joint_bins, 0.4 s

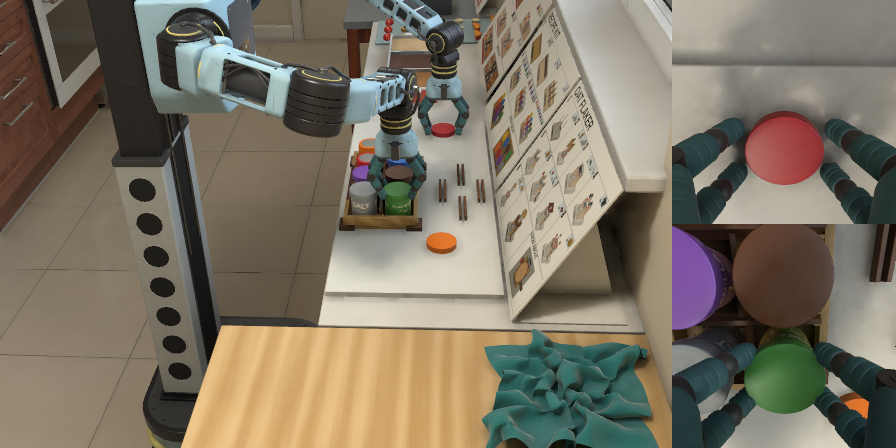R joints 86 36 -106 108 81 -74 74, 417 -104 843, 0 0 -100, 100 -1 0, 38, tips 19 -26 130, 19 28 131, -19 29 130, -19 -27 130. L joints 80 49 -106 82 -93 66 35, 512 289 788, 0 0 -100, 100 0 0, 55, tips 18 36 131, 19 -35 131, -19 -36 131, -19 36 131. Torso joints 687. Base. Camera 480 -1524 1673, -11 84 -54, 99 10 -5

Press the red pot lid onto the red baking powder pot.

129 129 129 130 128 127 129 54 129 114 133 127 150 139 127 150 139 127 106 139 127 128 128 128 127 127 129 105 128 124 128 128 132 128 128 132 127 128 124 128 128 128 128 128
